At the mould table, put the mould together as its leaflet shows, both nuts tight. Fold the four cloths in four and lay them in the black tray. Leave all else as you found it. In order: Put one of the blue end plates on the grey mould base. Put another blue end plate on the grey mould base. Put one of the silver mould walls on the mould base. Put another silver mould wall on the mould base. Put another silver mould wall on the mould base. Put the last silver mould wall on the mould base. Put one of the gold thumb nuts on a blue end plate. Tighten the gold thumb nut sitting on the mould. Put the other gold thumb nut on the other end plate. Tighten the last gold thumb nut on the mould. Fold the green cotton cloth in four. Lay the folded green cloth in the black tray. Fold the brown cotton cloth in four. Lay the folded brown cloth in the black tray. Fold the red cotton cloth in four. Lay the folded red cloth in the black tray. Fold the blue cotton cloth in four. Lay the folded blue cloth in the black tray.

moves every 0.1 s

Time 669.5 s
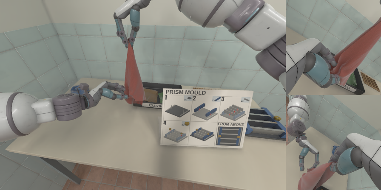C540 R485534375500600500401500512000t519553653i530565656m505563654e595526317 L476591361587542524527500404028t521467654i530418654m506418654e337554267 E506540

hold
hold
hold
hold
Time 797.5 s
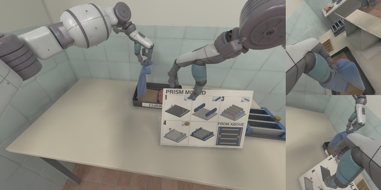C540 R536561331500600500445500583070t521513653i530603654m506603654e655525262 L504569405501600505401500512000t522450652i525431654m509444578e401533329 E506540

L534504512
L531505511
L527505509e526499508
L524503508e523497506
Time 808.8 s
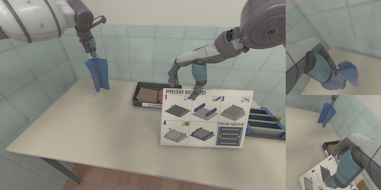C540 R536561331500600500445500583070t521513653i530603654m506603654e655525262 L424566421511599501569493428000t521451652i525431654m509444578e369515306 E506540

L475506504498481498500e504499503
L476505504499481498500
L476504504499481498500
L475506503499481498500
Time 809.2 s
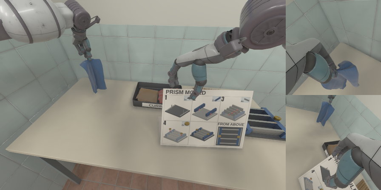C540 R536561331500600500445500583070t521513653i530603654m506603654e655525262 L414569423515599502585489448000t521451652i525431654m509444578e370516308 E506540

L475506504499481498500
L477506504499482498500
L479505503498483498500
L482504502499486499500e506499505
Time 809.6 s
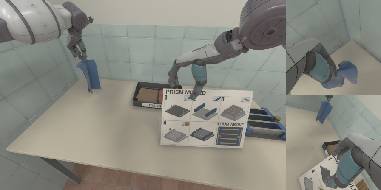C540 R536561331500600500445500583070t521513653i530603654m506603654e655525262 L405571424518598505595484472000t521451652i525431654m509444578e371518309 E506540

L485503502499488499500
L488502502499491499500
L491501501500493499500
L495501501500496500500
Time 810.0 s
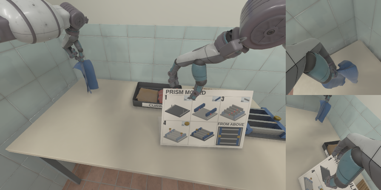C540 R536561331500600500445500583070t521513653i530603654m506603654e655525262 L399572425519598506597482485000t521451652i525431654m509444578e373518310 E506540

hold
hold
L500500500
hold
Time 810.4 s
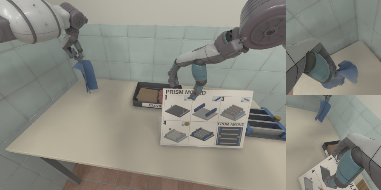C540 R536561331500600500445500583070t521513653i530603654m506603654e655525262 L399572425518598506598483487000t521451652i525431654m509444578e373518311 E506540

hold
hold
hold
hold
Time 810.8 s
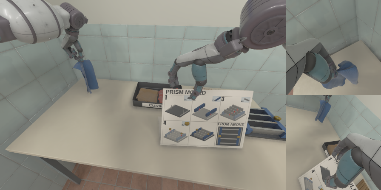C540 R536561331500600500445500583070t521513653i530603654m506603654e655525262 L399572425518598506598483487000t521451652i525431654m509444578e373518311 E506540

hold
hold
hold
hold
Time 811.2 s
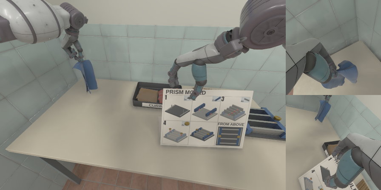C540 R536561331500600500445500583070t521513653i530603654m506603654e655525262 L399572425518598506598483487000t521451652i525431654m509444578e373518311 E506540

hold
hold
hold
hold
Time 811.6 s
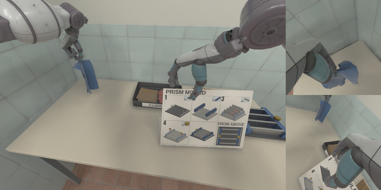C540 R536561331500600500445500583070t521513653i530603654m506603654e655525262 L399572425518598506598483487000t521451652i525431654m509444578e373518311 E506540

L503505500
L506510500
L510515500
L513516500
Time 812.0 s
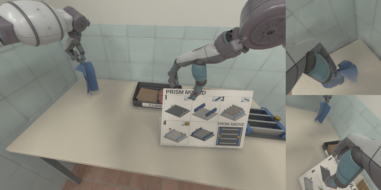C540 R536561331500600500445500583070t521513653i530603654m506603654e655525262 L402576425518598506598483487000t521451652i525431654m509444578e374520311 E506540

L517516499
L520515499e506503505
L523512498e508502507
L525509498e509501507
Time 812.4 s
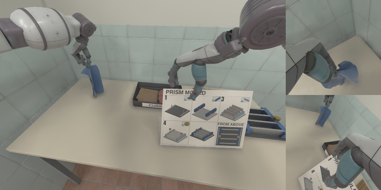C540 R536561331500600500445500583070t521513653i530603654m506603654e655524262 L410582425518598507598483487000t521451652i525431654m509444578e376521313 E506540

L526509498e510502508
L526506499e510500507
L525508498e509502506
L525508498e510502507
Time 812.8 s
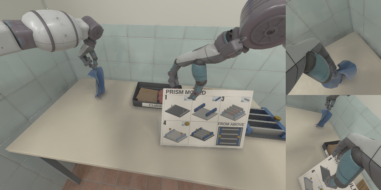C540 R536561331500600500445500583070t521513653i530603654m506603654e655525262 L420585424518598507598483487000t521451652i525431654m509444578e379522316 E506540

L526509498e511501507
L525511498
L525512498
L524513498
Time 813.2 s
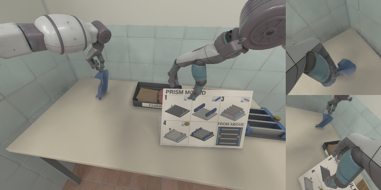C540 R536561331500600500445500583070t521513653i530603654m506603654e655525262 L430590423518598506598483487000t521451652i525431654m509444578e384523319 E506540

L523513499
L523513499
L524513498
L523513498e512503507
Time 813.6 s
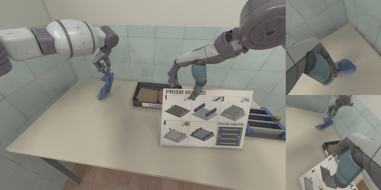C540 R536561331500600500445500583070t521513653i530603654m506603654e655525262 L440595422518598506598483487000t521451652i525431654m509444578e389526322 E506540

L523513498
L523514498
L523514498
L523515498
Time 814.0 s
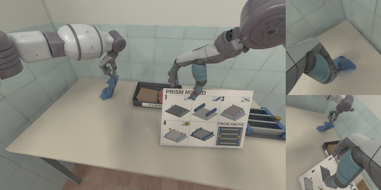C540 R536561331500600500445500583070t521513653i530603654m506603654e655525262 L449600421518598506598483487000t521451652i525431654m509444578e394528325 E506540

L523516498
L522516498e514506507
L522516498e515504507
L521515498
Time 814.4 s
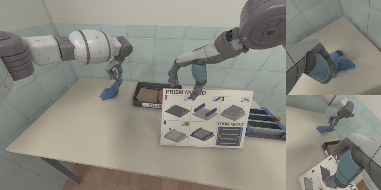C540 R536561331500600500445500583070t521513653i530603654m506603654e655525262 L458607421518598506598483487000t521451652i525431654m509444578e399530328 E506540

L522516498
L521516498
L521515498
L519513498
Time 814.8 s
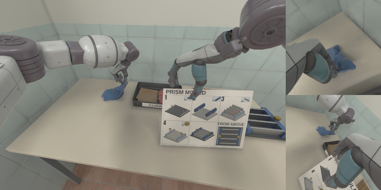C540 R536561331500600500445500583070t521513653i530603654m506603654e655525262 L466613420518598506598483487000t521451652i525431654m509444578e405534330 E506540

L516511498
L514509499
L511508499
L508506499e508500503
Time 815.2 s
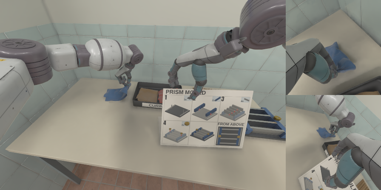C540 R536561331500600500445500583070t521513653i530603654m506603654e655525262 L471617419518598506598483487000t521451652i525431654m509444578e409537332 E506540

L505504500
hold
hold
hold
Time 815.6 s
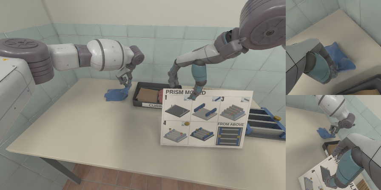C540 R536561331500600500445500583070t521513653i530603654m506603654e655525262 L472618419518598506598483487000t521451652i525431654m509444578e411537332 E506540

hold
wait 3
L505497499
L510495499
L516493498
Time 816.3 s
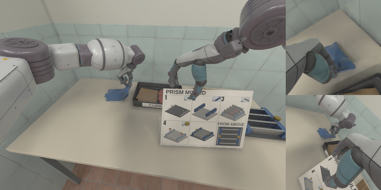C540 R536561331500600500445500583070t521513653i530603654m506603654e655525262 L474617419518598506598482487000t521451652i525431654m509444578e412536333 E506540

L518492498
L521490498
L523490498
L525492498e520495505
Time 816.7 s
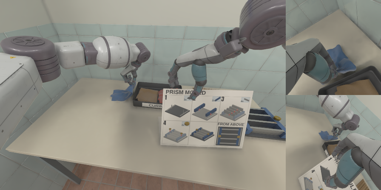C540 R536561331500600500445500583070t521513653i530603654m506603654e655525262 L482613418518598507598483487000t521451652i525431654m509444578e417535334 E506540

L525494498
L525495498
L525496497
L526497497
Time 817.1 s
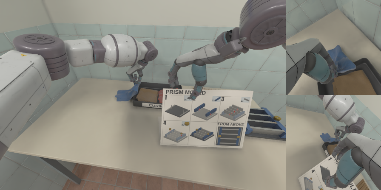C540 R536561331500600500445500583070t521513653i530603654m506603654e655525262 L492611417518598506598483487000t521451652i525431654m509444578e425534336 E506540

L526497498
L526498498e522498503
L526498497
L526497497
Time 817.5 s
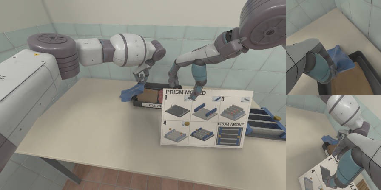C540 R536561331500600500445500583070t521513653i530603654m506603654e655525262 L503610416518598506598483487000t521451652i525431654m509444578e433534337 E506540

L526497497
L526497498
L526498497
L526498498e523498500
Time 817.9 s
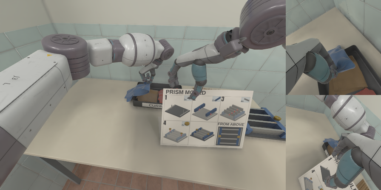C540 R536561331500600500445500583070t521513653i530603654m506603654e655525262 L513609415518598506598483487000t521451652i525431654m509444578e442535337 E506540

L526499497
L526498497
L525499496
L523498498
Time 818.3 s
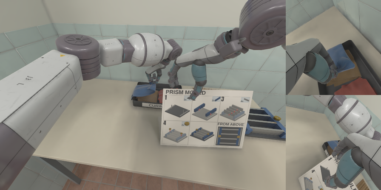C540 R536561331500600500445500583070t521513653i530603654m506603654e655525262 L523608414518598506598483487000t521451652i525431654m509444578e451535337 E506540

L522499498
L519499498
L517499498
L512498499e512497499
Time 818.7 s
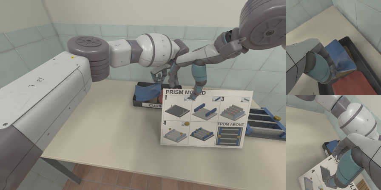C540 R536561331500600500445500583070t521513653i530603654m506603654e655525262 L531608413518598506598483487000t521451652i525431654m509444578e459536337 E506540

L510499499
hold
hold
hold
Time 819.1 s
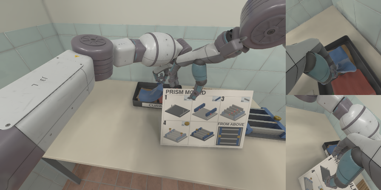C540 R536561331500600500445500583070t521513653i530603654m506603654e655525262 L534607412518598506598483487000t521451652i525431654m509444578e461535336 E506540

hold
hold
hold
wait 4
L496501500500500499500
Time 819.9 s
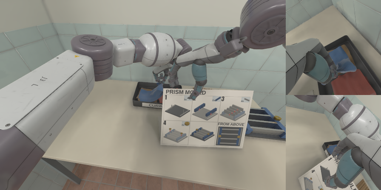C540 R536561331500600500445500583070t521513653i530603654m506603654e655525262 L534607412518598506598483487000t521451652i525431654m509444578e461535336 E506540

L491502499500500498500
L485503500500500496500
L482503500499500495500
L480504500499500495500
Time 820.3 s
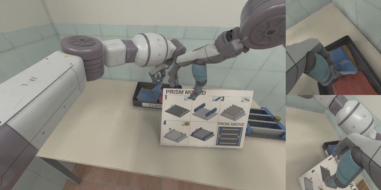C540 R536561331500600500445500583070t521513653i530603654m506603654e655525262 L528609412523597506597477487000t521451652i525431654m509444578e453536337 E506540

L479505499499501494500
L478506499499501494500e466501500
L478506500499500494500
L479507500499500494500
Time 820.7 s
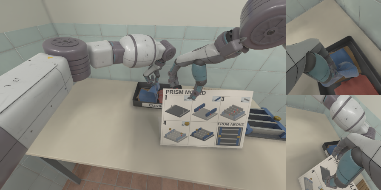C540 R536561331500600500445500583070t521513653i530603654m506603654e655525262 L520611412531595505594470487000t521451652i525431654m509444578e441537337 E506540

L479509499499501493500
L480510499499501493500
L480510499499501493500
L482511499499500494500
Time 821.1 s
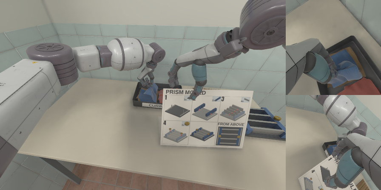C540 R536561331500600500445500583070t521513653i530603654m506603654e655525262 L512615412540592503591461486000t521451652i525431654m509444578e428541336 E506540

L484509499499500494500
L486509499499500495500e480504496
L488507499499501495500
L490505500
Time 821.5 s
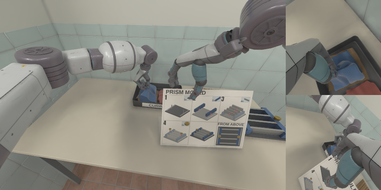C540 R536561331500600500445500583070t521513653i530603654m506603654e655525262 L507618411546589502588455486000t521451652i525431654m509444578e420543335 E506540

L492504500500500497500
hold
L498501500
hold
hold
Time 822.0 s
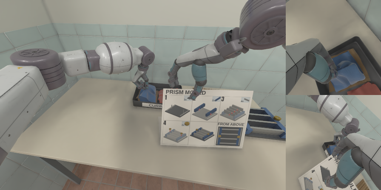C540 R536561331500600500445500583070t521513653i530603654m506603654e655525262 L505619412548588502587453486000t521451652i525431654m509444578e416544334 E506540

hold
L500500500
hold
L500500500500500501500
L501499500501501504500
L501497500501501507500
L501495500502500510500
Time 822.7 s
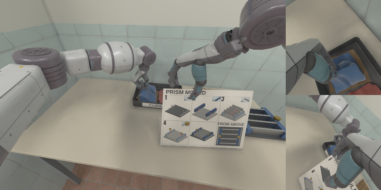C540 R536561331500600500445500583070t521513653i530603654m506603654e655525262 L505619411543590503589457485000t521451652i525431654m509444578e419543335 E506540

L500495500502500513500
L500495499503500515500
L501496499503500516500
L501496500503500516500e529487504
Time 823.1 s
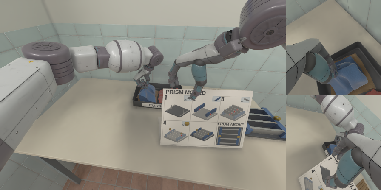C540 R536561331500600500445500583070t521513653i530603654m506603654e655525262 L504617412526596507596475484000t521451652i525431654m509444578e427539336 E506540

L501498500503500516500
L501500500504500515500
L501502499504500515500
L499502500504499515500
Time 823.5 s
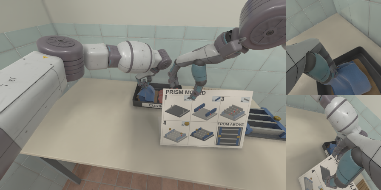C540 R536561331500600500445500583070t521513653i530603654m506603654e655525262 L504617412506599511598496483000t521451652i525431654m509444578e437536337 E506540

L500501500503499513500
L500502500503500511500
L500502500502500510500
L500502500502500508500
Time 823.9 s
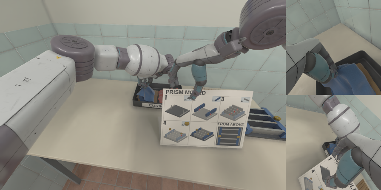C540 R536561331500600500445500583070t521513653i530603654m506603654e655525262 L503617412490598515598513484000t521451652i525431654m509444578e446537337 E506540

L500501500502500506500
hold
hold
hold
hold
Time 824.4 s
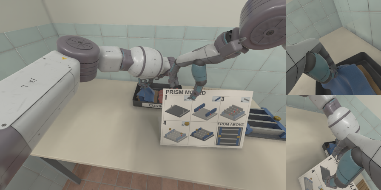C540 R536561331500600500445500583070t521513653i530603654m506603654e655525262 L503618412484597517597518484000t521451652i525431654m509444578e448537337 E506540

hold
hold
hold
hold
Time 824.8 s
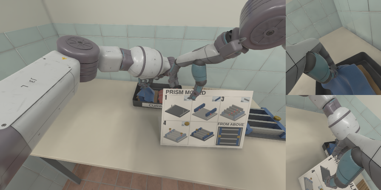C540 R536561331500600500445500583070t521513653i530603654m506603654e655525262 L503618412485597517597518484000t521451652i525431654m509444578e448537337 E506540

hold
hold
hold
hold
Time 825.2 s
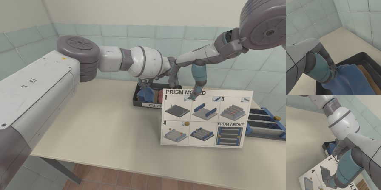C540 R536561331500600500445500583070t521513653i530603654m506603654e655525262 L503618412485597517597518484000t521451652i525431654m509444578e448537337 E506540

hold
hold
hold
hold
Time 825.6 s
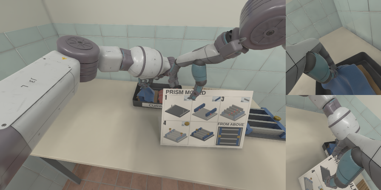C540 R536561331500600500445500583070t521513653i530603654m506603654e655525262 L503618412485597517597518484000t521451652i525431654m509444578e448537337 E506540

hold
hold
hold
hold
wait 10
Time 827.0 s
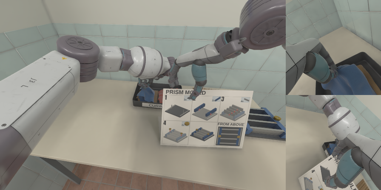C540 R536561331500600500445500583070t521513653i530603654m506603654e655525262 L503618412485597517597518484000t521451652i525431654m509444578e448537337 E506540

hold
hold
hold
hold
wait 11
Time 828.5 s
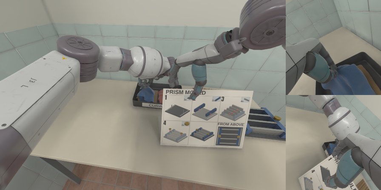C540 R536561331500600500445500583070t521513653i530603654m506603654e655525262 L503618412485597517597518484000t521451652i525431654m509444578e448537337 E506540

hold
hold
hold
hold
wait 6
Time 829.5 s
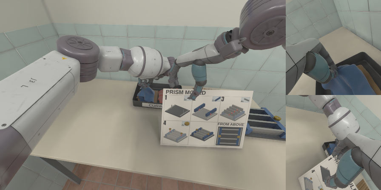C540 R536561331500600500445500583070t521513653i530603654m506603654e655525262 L503618412485597517597518484000t521451652i525431654m509444578e448537337 E506540

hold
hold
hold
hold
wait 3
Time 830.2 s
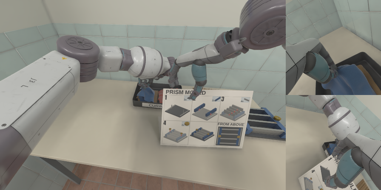C540 R536561331500600500445500583070t521513653i530603654m506603654e655525262 L503618412485597517597518484000t521451652i525431654m509444578e448537337 E506540

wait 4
L501502500
L503504500
L505507500e507502500
L505508500e508502500
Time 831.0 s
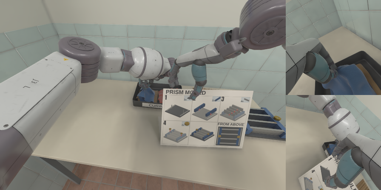C540 R536561331500600500445500583070t521513653i530603654m506603654e655525262 L504619412485597517597518484000t521451652i525431654m509444578e450538337 E506540

L506509499
L506510499
L506511500
L504511500
